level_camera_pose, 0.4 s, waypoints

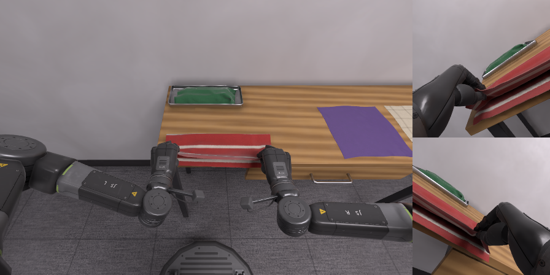R 183 519 323, 0 75 67, 0 -67 75, 0, tips 13 43 124, 23 48 125, 4 51 126, -12 47 122, -27 49 109. L -104 519 342, 1 74 67, 0 67 -74, 0, tips 12 -44 125, 22 -49 125, 2 -49 126, -13 -47 121, -28 -49 109. Base. Head 0 50. Camera 1378, 0 79 61, 100 0 0
R546630331500575567500433575000t500500500i500500500m500500500r500500500l500500500 L474630336501574567500567426000t500500500i500500500m500500500r500500500l500500500 B500500500 E500500

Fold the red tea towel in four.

R544634330500573568500432573000t505528486i496484493m501490495 L473634335501573569500569427000t507469486i497518492m503510495
